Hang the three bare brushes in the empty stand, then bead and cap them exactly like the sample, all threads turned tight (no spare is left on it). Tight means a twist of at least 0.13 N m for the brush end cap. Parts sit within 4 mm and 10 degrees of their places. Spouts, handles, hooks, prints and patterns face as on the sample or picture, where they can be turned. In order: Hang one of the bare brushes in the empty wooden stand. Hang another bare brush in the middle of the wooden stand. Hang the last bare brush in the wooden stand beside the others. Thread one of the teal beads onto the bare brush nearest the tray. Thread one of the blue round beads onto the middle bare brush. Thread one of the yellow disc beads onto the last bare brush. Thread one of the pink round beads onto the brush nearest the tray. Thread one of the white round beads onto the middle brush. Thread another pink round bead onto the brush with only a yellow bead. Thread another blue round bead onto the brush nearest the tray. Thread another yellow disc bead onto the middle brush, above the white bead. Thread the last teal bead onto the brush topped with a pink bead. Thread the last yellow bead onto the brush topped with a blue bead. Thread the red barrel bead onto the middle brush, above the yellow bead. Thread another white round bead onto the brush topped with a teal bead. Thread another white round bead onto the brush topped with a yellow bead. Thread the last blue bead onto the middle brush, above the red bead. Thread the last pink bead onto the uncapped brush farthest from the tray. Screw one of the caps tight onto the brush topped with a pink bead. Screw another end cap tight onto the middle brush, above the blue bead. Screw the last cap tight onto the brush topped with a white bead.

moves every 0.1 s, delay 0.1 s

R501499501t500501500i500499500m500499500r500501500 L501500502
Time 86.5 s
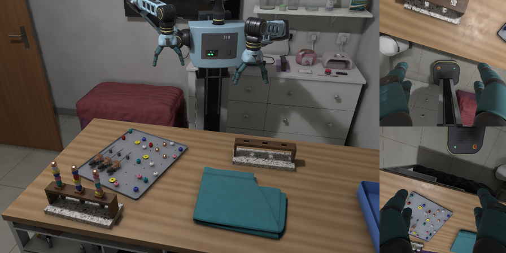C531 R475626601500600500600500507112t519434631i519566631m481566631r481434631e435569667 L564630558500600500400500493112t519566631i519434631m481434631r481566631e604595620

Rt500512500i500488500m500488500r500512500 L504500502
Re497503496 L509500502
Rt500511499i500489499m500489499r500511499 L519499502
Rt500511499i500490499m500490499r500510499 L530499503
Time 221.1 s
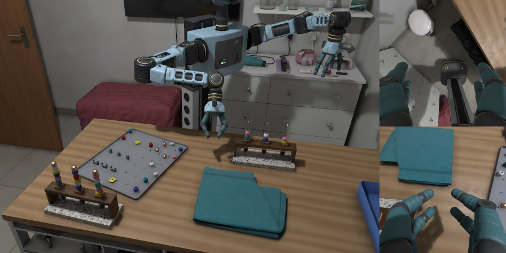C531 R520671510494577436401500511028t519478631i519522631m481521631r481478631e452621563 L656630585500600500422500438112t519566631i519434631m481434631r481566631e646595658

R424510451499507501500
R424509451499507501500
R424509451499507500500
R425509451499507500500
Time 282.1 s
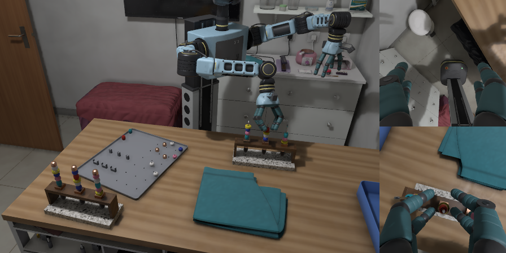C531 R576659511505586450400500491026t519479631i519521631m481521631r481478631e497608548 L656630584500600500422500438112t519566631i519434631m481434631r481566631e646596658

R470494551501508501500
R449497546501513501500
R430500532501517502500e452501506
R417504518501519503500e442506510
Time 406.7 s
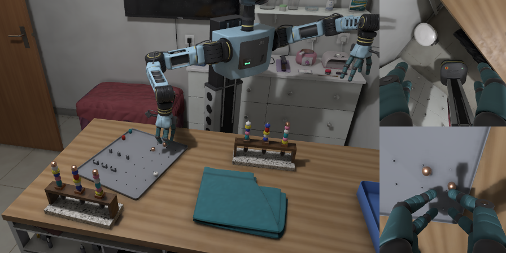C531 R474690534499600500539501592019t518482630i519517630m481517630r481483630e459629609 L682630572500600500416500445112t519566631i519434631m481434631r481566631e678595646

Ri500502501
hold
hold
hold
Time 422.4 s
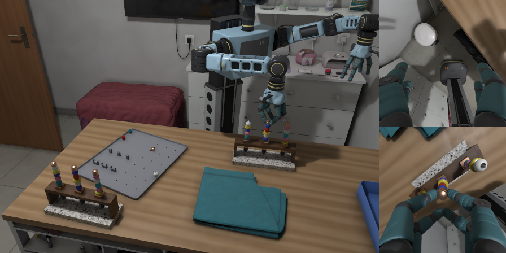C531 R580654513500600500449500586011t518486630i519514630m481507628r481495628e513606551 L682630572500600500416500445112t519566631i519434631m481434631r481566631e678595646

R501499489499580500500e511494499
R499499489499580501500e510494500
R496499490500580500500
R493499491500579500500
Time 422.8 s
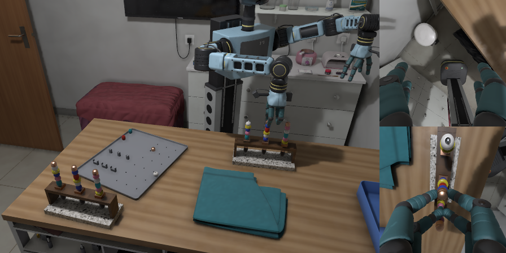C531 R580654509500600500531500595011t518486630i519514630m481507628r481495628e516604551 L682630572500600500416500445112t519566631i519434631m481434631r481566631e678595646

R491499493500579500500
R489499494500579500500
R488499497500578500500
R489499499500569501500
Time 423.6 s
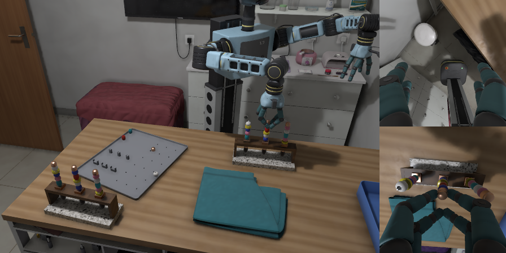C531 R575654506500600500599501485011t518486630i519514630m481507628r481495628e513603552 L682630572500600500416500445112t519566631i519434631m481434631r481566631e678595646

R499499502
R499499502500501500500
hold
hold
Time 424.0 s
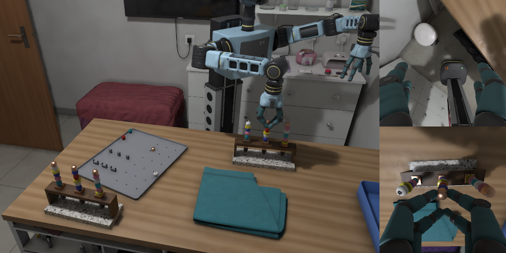C531 R575654506500600500598500478011t518486630i519514630m481507628r481495628e513603552 L682630572500600500416500445112t519566631i519434631m481434631r481566631e678595646

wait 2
Rt500505498i500492497m500496498r500503498
R500499501500499500500t500501500i500499500m500499500r500499500
R500499501500498500500t500498500i500502500m500502500r500498500
R501499501500495500500t500497500i500503500m500503500r500497500
R503499501500483500500m500503500r500498500
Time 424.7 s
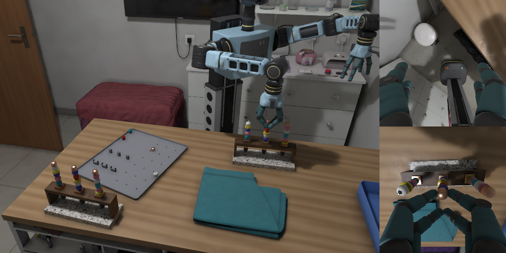C531 R575654506500600500598500480016t518484630i519516631m481508628r481492628e513603552 L682630572500600500416500445112t519566631i519434631m481434631r481566631e678595646

R505499501500468500500
R508499502500450500500t500501500m500503501r500496501
R510500504500437500500t500500501i500501500m500506502r500493502
R510500506500429500500t500499500m500506502r500493502
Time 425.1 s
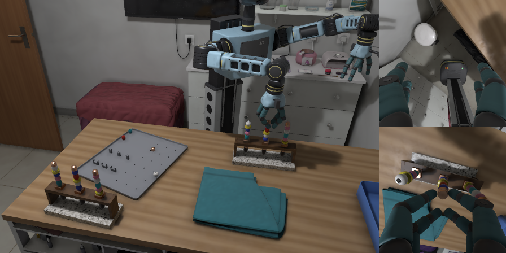C531 R577654506500600500597500524018t518483630i519517631m481512629r481488629e515604551 L682630572500600500416500445112t519566631i519434631m481434631r481566631e678595646

R510500508500425500500t501498500i500501500m500506502r500494502
R508499510500423500500i500501500e505501499
R507499511500423500500m500503501r500497501e503502499
R505499512500423500500t500500501e500501500
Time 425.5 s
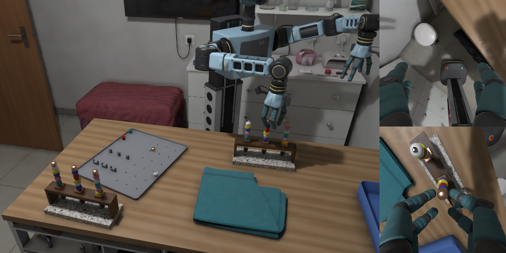C531 R579654508500600500558500581021t519481630i519518631m481517630r481483630e516605551 L682630572500600500416500445112t519566631i519434631m481434631r481566631e678595646

R502499513500423500500e497502500
R499499514500422500500e495502500
R497499513500422500500
R494499512500423500500
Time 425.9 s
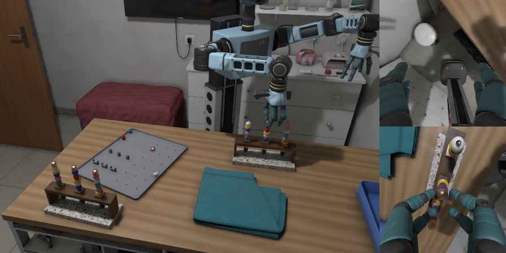C531 R580654512500600499479500598021t519481631i519518631m481518631r481482631e515605551 L682630572500600500416500445112t519566631i519434631m481434631r481566631e678595646

R493499511501423500500
R491500509501423500500
R489500508501423500500
R488500505500423500500e490503502
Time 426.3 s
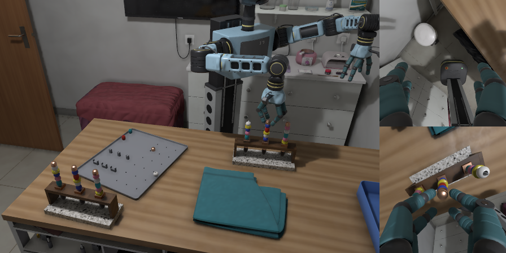C531 R578654515500600500414500550021t519481631i519518631m481518631r481482631e511606551 L682630572500600500416500445112t519566631i519434631m481434631r481566631e678595646

R487499503500423500500e491502502
R488499500500422500500e492503502
R488499498500422500500e494504501
R490499495500422500500e498502500
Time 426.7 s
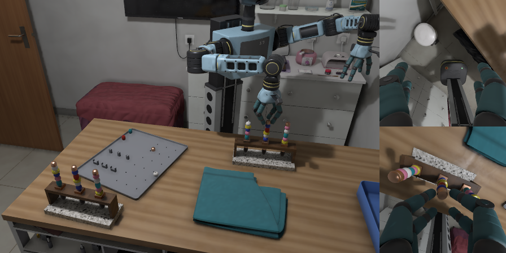C531 R574654515500600500405500470021t519481631i519518631m481518631r481482631e508607552 L682630572500600500416500445112t519566631i519434631m481434631r481566631e678595646

R491499493500423500500
R492499491501423500500
R494499490501423500500
R497500490500423500500
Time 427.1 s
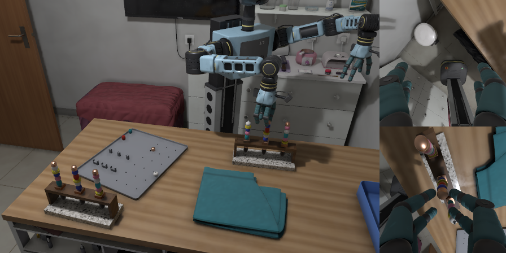C531 R572654513500600500458500409021t519481631i519518631m481518631r481482631e506608552 L682630572500600500416500445112t519566631i519434631m481434631r481566631e678595646

R500500490500424500500
R502500491500433500500
R502499493500445500500
R502499496500464500500
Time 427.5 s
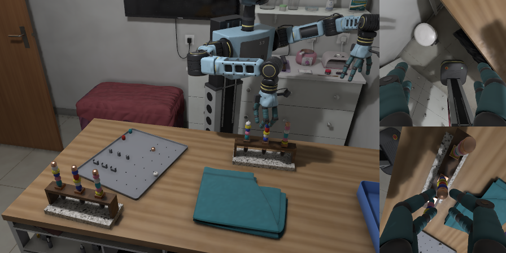C531 R572654509500600501540501408021t519481631i519518631m481518631r481482631e509610551 L682630572500600500416500445112t519566631i519434631m481434631r481566631e678595646

R501499499500480500500
hold
hold
hold
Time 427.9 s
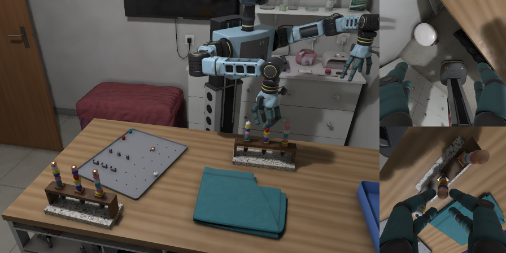C531 R572654508500600501556501417021t519481631i519518631m481518631r481482631e509610551 L682630572500600500416500445112t519566631i519434631m481434631r481566631e678595646

hold
Rt500506499i500495500m500496500r500504500
R499499501500501500500
R499499501500502500500t500504500m500496500r500504500
R499499502500505500500t500502499i500497499m500497499r500502499
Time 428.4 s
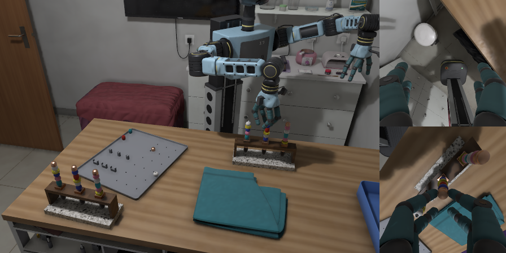C531 R572654508500600501555501417014t519486631i519516631m481515631r481485631e509610551 L682630572500600500416500445112t519566631i519434631m481434631r481566631e678595646

R499499504499517500500t500505498i500491496m500492497r500508497e499496501
R498499506499532500500t500509496i500485493m500487494r500513494
R498499509499550500500t500510496i500485494m500488495r500512495
R498499512500563500500t500511496i500484494m500491496r500509496
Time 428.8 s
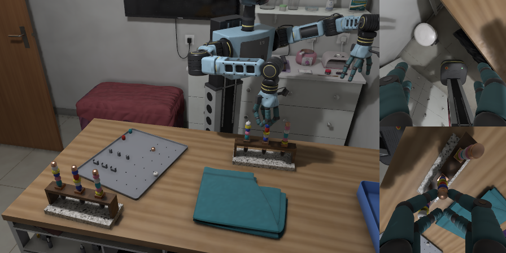C531 R571654509500600500537500407012t519486630i519514630m481507628r481493627e509609552 L682630572500600500416500445112t519566631i519434631m481434631r481566631e678595646

R500499513500571500500
R502499513500575500500
R504499512500577500500e499496501
R506499511500578500500
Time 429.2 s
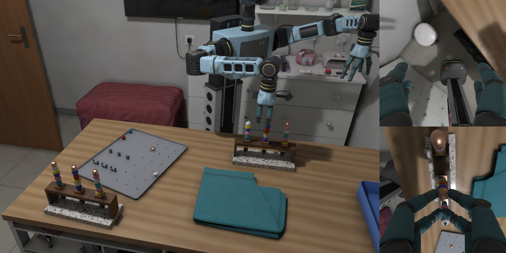C531 R571654513500600500464500407011t519487630i519515631m481506627r481494627e507609552 L682630572500600500416500445112t519566631i519434631m481434631r481566631e678595646

R508499510500578500500
R510499508500578500500
R511499506499577500500
R512499503499577500500
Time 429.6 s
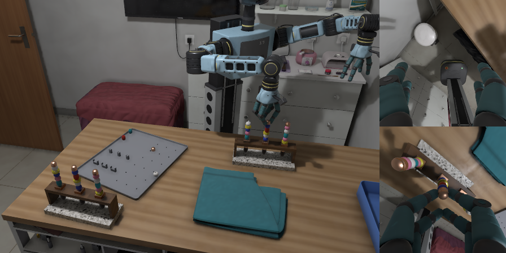C531 R574654515500600501407500464011t519487630i519515631m481506627r481494627e507608552 L682630572500600500416500445112t519566631i519434631m481434631r481566631e678595646

R512499501499577500500e512495498
R512499498500578500500e514493498
R511499496500578500500
R509499494500578500500
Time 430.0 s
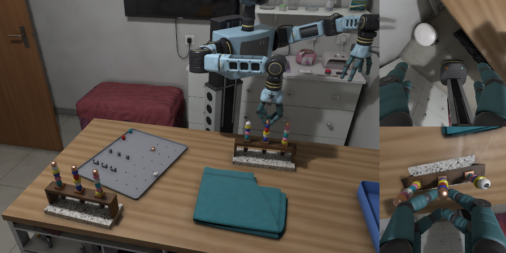C531 R578654515500600500416500554011t519487630i519515631m481506627r481494627e511606552 L682630572500600500416500445112t519566631i519434631m481434631r481566631e678595646

R507499492500577500500
R505499491499577500500
R503500490499577500500
R501499490499578500500e510496499
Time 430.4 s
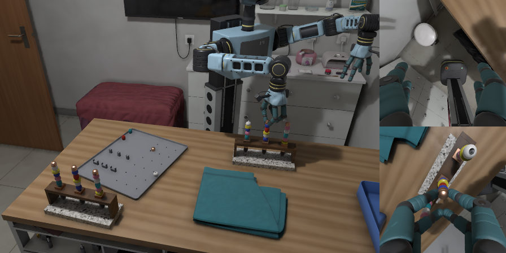C531 R580654512500600500473500596011t519487630i519515631m481506627r481494627e514606551 L682630572500600500416500445112t519566631i519434631m481434631r481566631e678595646

R498499490500578500500e508495500
R495499490500578500500
R493499491500577500500
R491499493500577500500
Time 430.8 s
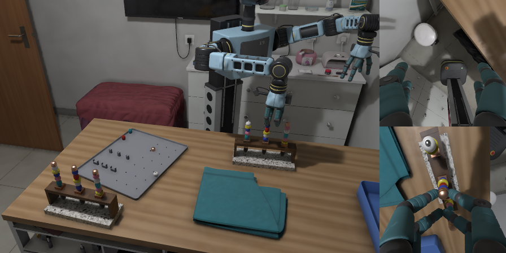C531 R579654508500600500562500579011t519487630i519515631m481506627r481494627e516604551 L682630572500600500416500445112t519566631i519434631m481434631r481566631e678595646

R489499495500577501500
R488499497500576501500
R489499499500567501500
R491499500499555500500e495496502
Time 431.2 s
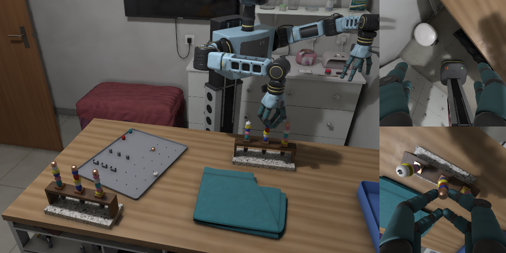C531 R576654506500600500598500519011t519487630i519515631m481506627r481494627e515604551 L682630572500600500416500445112t519566631i519434631m481434631r481566631e678595646

R494499501499536500500
hold
R499499502500508500500
hold
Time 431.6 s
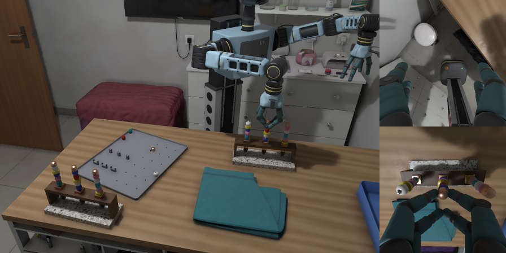C531 R575654506500600500598500480011t519487630i519515631m481506627r481494627e513603552 L682630572500600500416500445112t519566631i519434631m481434631r481566631e678595646

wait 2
Rt500507498i500487495m500495498r500505498
Rt500502499i500496498m500498499r500502499
R500499501500498500500t500499500i500501500m500501500r500499500
R501499501500495500500t500497500i500503500m500503500r500497500
R503499501500483500500t500497500i500503500m500503500r500497500
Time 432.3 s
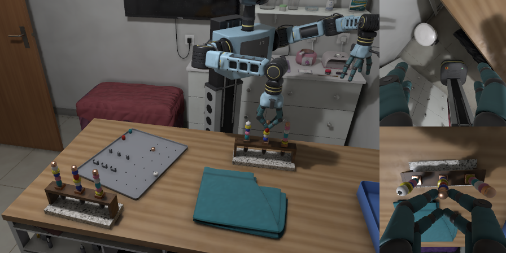C531 R575654506500600500598500479015t519485631i519516631m481507628r481493628e513603552 L682630572500600500416500445112t519566631i519434631m481434631r481566631e678595646

R505499501500467500500
R508500502500449500500m500504501r500496501
R510500504500436500500t500499500m500506502r500494502
R510500506500428500500t500499500m500507503r500493503
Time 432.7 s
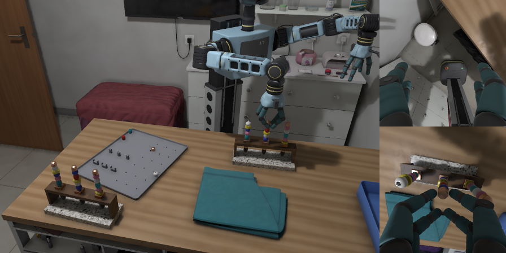C531 R576654506500600500599500515019t519483631i519518631m481511628r481489628e515604551 L682630572500600500416500445112t519566631i519434631m481434631r481566631e678595646

R510499508500424500500t500499500m500506502r500494502
R508499510500422500500t500499500r500496502
R507499512500421500500m500503501r500497501e502501500
R504499513500421500500e500500500
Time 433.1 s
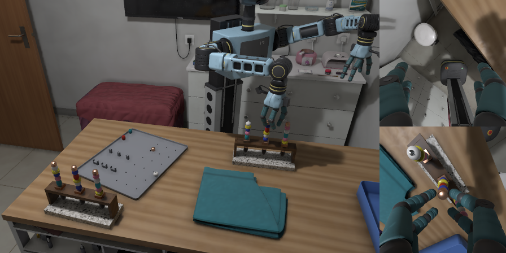C531 R579654508500600500565500576021t519482631i519519631m481517630r481483630e516605551 L682630572500600500416500445112t519566631i519434631m481434631r481566631e678595646

R502499513500422500500
R499499513500422500500
R497499513500422500500
R494500512500422500500
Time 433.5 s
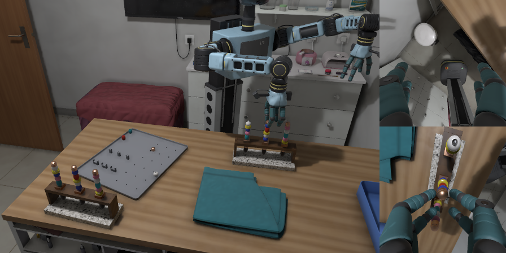C531 R580654512500600500487500599021t519481631i519519631m481518631r481482631e515605551 L682630572500600500416500445112t519566631i519434631m481434631r481566631e678595646

R492499511501421500500
R490500509501421500500e489504502
R489499507501421500500e490502502
R488499505500422500500e490502502
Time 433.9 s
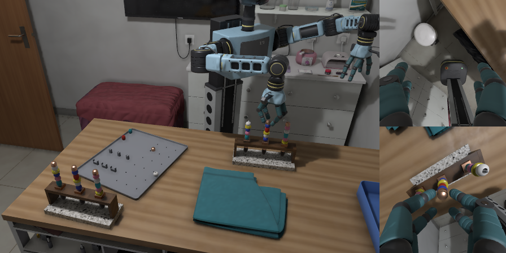C531 R578654515500600500411500546021t519481631i519519631m481518631r481482631e510607552 L682630572500600500416500445112t519566631i519434631m481434631r481566631e678595646

R487499502500422500500e491503502
R487500499500422500500e493504501
R488500497500421500500e494505501
R490499495500421500500e497504500
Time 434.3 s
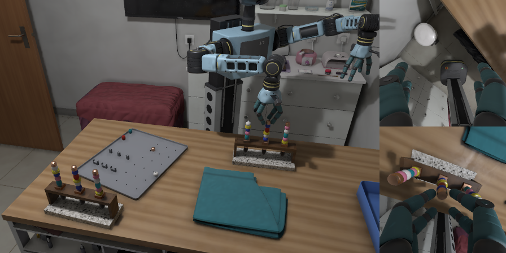C531 R574654515500600500403500475021t519481631i519519631m481518631r481482631e507608552 L682630572500600500416500445112t519566631i519434631m481434631r481566631e678595646

R491499493500421500500e499502500
R493499491500422500500
R495500490500422500500
R498500489500421500500
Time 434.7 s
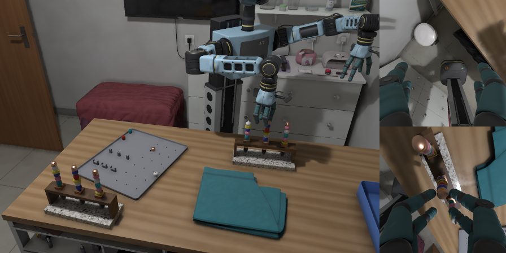C531 R571654512500600500464500407021t519481631i519519631m481518631r481482631e506609552 L682630572500600500416500445112t519566631i519434631m481434631r481566631e678595646

R501499489500423500500
R502499491500432500500
R503499493500444500500
R503499496500463500500
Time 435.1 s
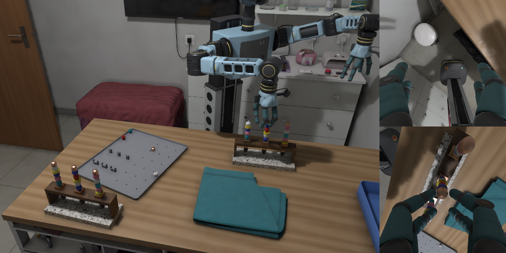C531 R571654509500600500534500406021t519481631i519519631m481518631r481482631e508610552 L682630572500600500416500445112t519566631i519434631m481434631r481566631e678595646

hold
hold
hold
hold
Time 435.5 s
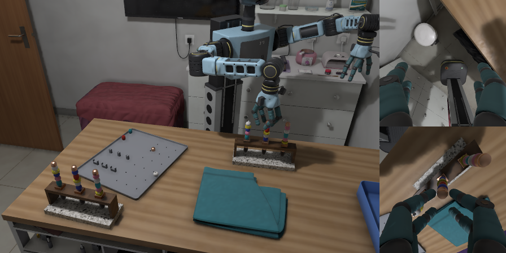C531 R572654508500600500562500422021t519481631i519519631m481518631r481482631e510610551 L682630572500600500416500445112t519566631i519434631m481434631r481566631e678595646

hold
Rt500504500i500495500m500495500r500505500
hold
Rt500504500i500495500m500495500
R499499502500501500500t500499500i500495500m500495500r500505500
R499499502500502500500t500506498i500491497m500492497r500508497
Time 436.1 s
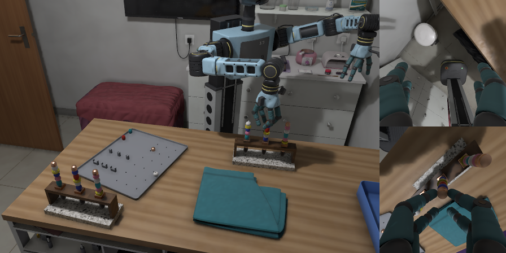C531 R572654508500600500562500422015t519484631i519515631m481514631r481486631e510610551 L682630572500600500416500445112t519566631i519434631m481434631r481566631e678595646

R499500502500505500500t500517492i500475487m500476487r500524487
R498500504500518500500t500528485i500463474m500465475r500535475
R497499506500533500500t500529483i500460470m500468474r500532475e496497502
R497499510500551500500i500460469r500532475
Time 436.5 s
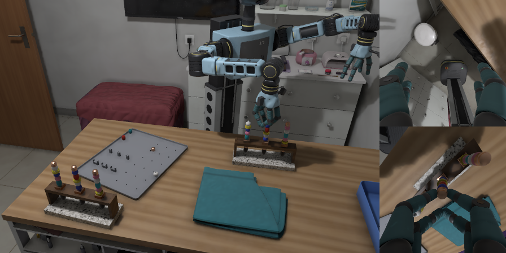C531 R572654508500600500557500418010t519486630i519513631m481505628r481495627e509610551 L682630572500600500416500445112t519566631i519434631m481434631r481566631e678595646

R497499512500564500500
R499499513500572500500m500469475
R501499514500576501500
R504499513500578500500
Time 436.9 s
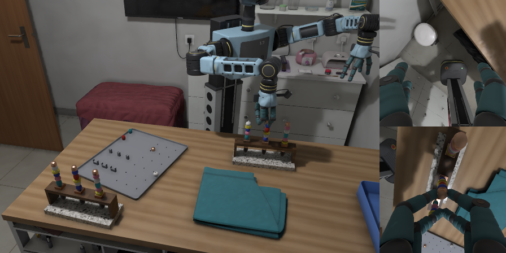C531 R571654511500600500500500400010t519487630i519512631m481505627r481495627e507609552 L682630572500600500416500445112t519566631i519434631m481434631r481566631e678595646

R506499512500578500500e502495500
R508499510500579500500
R510499509500579500500
R511499507500579500500
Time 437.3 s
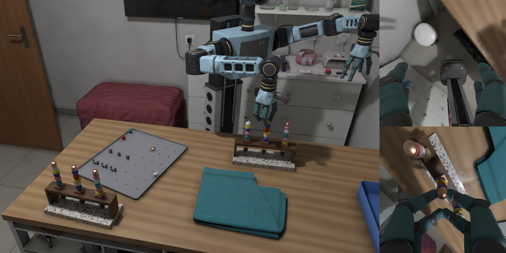C531 R572654514500600500426500433010t518487630i519512631m481505627r481495627e506608552 L682630572500600500416500445112t519566631i519434631m481434631r481566631e678595646

R512499504500579500500
R512499501500579500500
R512499499500578500500e513494498
R511499496500578500500
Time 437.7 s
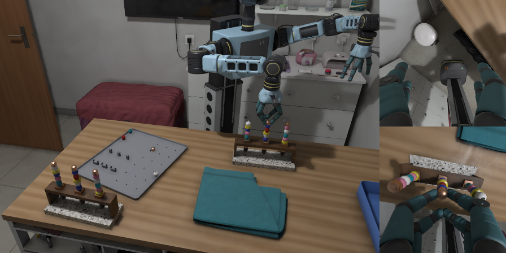C531 R576654515500600500401500511010t518487630i519512631m481505627r481495627e509608552 L682630572500600500416500445112t519566631i519434631m481434631r481566631e678595646

R510499494499578500500
R508499492499579500500
R506499491499579500500
R503499490500579500500
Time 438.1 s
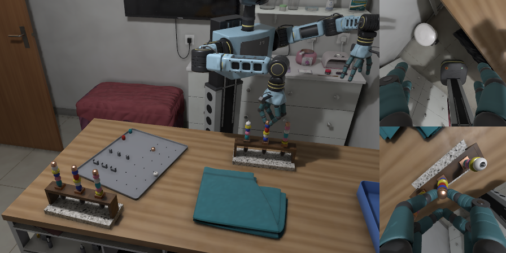C531 R580654513500600500451500587010t518487630i519512631m481505627r481495627e513606551 L682630572500600500416500445112t519566631i519434631m481434631r481566631e678595646

R501499489500579500500e511496499
R498499490500579500500e509496499
R496499490499579501500e507495500
R493499491499578501500e503496501
